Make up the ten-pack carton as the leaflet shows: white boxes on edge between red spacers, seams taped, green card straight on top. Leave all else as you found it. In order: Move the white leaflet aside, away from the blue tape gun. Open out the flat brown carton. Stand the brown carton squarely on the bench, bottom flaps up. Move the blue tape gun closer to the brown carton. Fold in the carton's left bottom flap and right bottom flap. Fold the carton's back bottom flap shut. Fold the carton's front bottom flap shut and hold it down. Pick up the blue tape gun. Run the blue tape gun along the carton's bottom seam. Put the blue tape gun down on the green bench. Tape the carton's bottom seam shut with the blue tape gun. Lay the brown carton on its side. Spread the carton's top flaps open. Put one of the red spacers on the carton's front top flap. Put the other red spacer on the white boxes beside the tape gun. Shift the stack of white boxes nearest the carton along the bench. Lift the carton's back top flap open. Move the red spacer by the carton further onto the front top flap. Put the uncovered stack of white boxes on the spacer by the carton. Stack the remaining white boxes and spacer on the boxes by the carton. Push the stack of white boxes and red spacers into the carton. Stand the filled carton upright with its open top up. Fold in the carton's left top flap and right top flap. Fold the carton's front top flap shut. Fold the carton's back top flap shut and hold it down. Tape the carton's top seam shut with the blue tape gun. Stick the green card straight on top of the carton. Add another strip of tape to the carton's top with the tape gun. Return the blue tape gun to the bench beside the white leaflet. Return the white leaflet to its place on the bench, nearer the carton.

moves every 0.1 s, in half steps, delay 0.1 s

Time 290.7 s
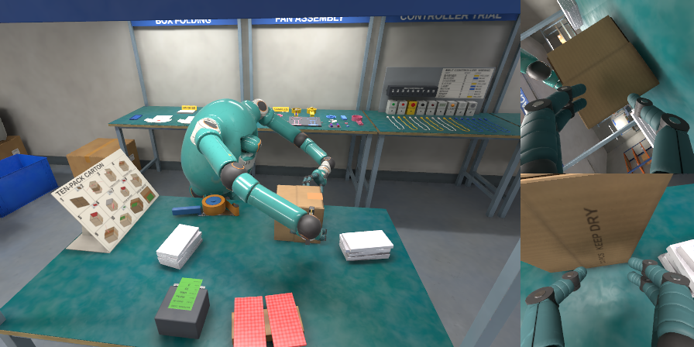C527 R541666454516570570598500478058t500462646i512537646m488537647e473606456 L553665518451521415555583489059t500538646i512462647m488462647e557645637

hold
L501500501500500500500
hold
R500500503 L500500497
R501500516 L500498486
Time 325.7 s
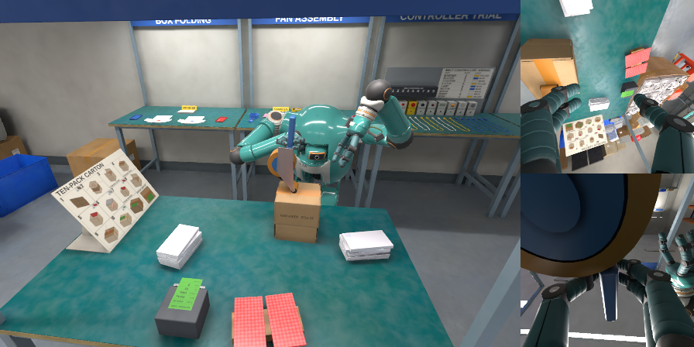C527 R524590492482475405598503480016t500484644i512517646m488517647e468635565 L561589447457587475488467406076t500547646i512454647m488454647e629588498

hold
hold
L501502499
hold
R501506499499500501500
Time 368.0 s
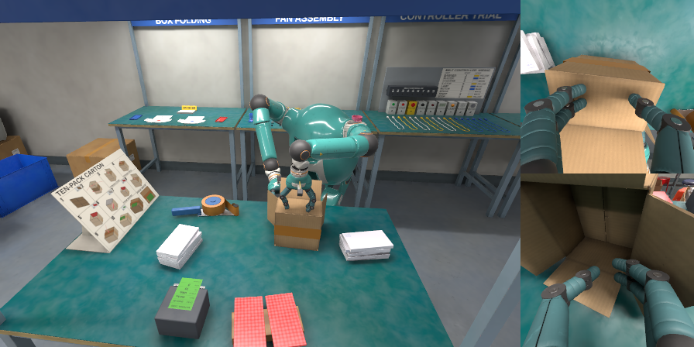C527 R517667496519550415403499477018t500481646i512514646m488518647e491575583 L531643463505599509401504512060t500539645i512463646m488462647e594593491

R446502503501508499500i500507501 Lt500499500
R483498500i500509502 Li500501502
R525490517504496501500i500509502
R554480537508492503500i500509502
R566476547511490503500 Lt500499500i500501502
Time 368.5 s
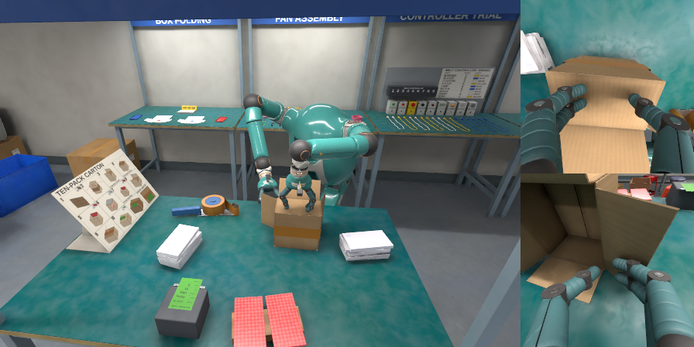C527 R510667500517551416402500481019t500481646i512517646m488518647e488573585 L531643463505599509401504512060t500539646i512463646m488462647e594593491

R565480546511488503500e541450510
R541490527i500499500 Li500500502
R514498509i500496500
R501502499501498499500i500496499
R500502497
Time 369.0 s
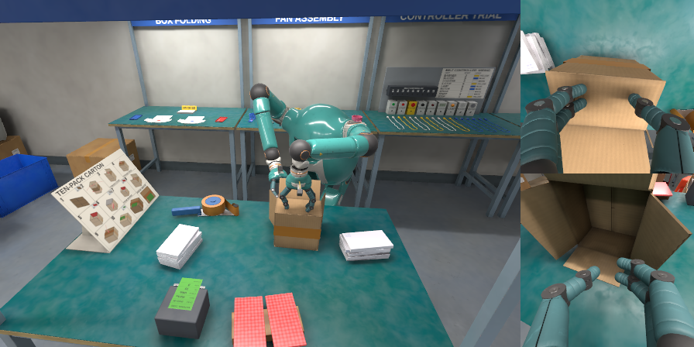C527 R523663509521557420403499474021t500481646i512521647m488518647e496563587 L531643463505599509401504513059t500539645i512463647m488462647e594593491

hold
Ri500499500
Li500499502
R499502496
R499504493
hold
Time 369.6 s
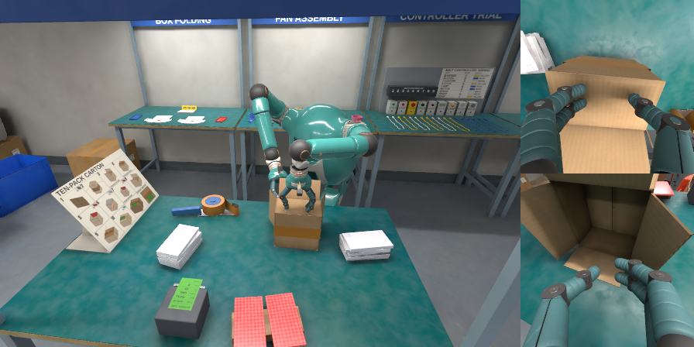C527 R523663509522557421404500473020t500481646i512518647m488518647e495564587 L531643463505599509401504513059t500539645i512463647m488462647e594593491

R500502497
Lt500498501
hold
R483486511503500497500 L500508489t500499500i500498501
R459458535507498490500 L499482476t500499500
R444438558509498486500 L497468475
R442430575507498487500 L497474489t500501500i500500499
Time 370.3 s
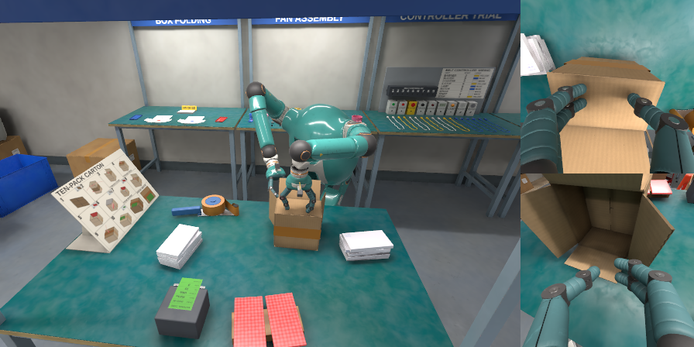C527 R519659512524558422404504473020t500481646i512518647m488518647e489561593 L531642461505599510401503513059t500538646i512462647m488462647e592593492

R443428576506496492500
R437428568506496494500
R436430566504496496500
R440432570503498500500
R446434570
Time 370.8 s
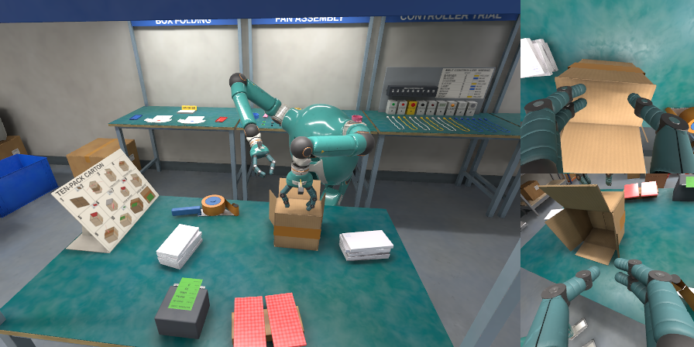C527 R502639532530560426405512471020t500481646i512518647m488518647e466557630 L531639459504599511401502513059t500539646i512462647m488462647e591592492

R450438563501502504500e474528624
R453442563499506507500e482536619
R457444570497508508500e489548620
R471456562499508507500e494550596
R487480530
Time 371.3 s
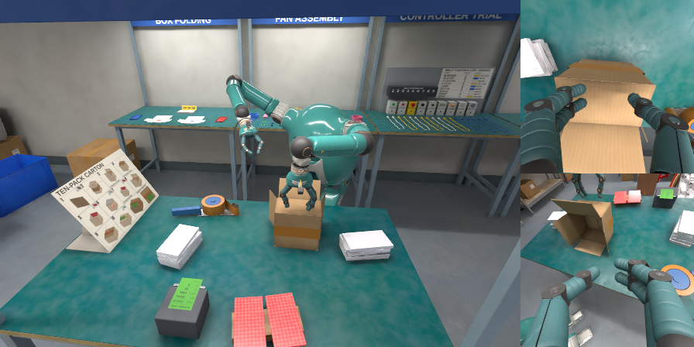C527 R488621551524561424404507474020t500481646i512518647m488518647e460565666 L531639459504599511401502513059t500539646i512462647m488462647e591592493

hold
hold
hold
hold
hold
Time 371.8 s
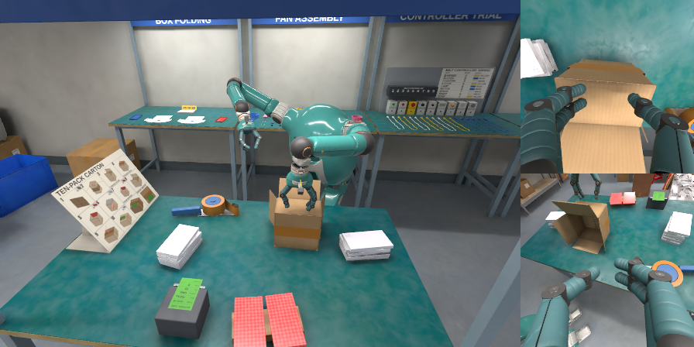C527 R486619555522561424403505476020t500481646i512518647m488518647e459569671 L531639459504599510401502513059t500539646i512462647m488462647e591592492

R500500503
hold
hold
hold
hold
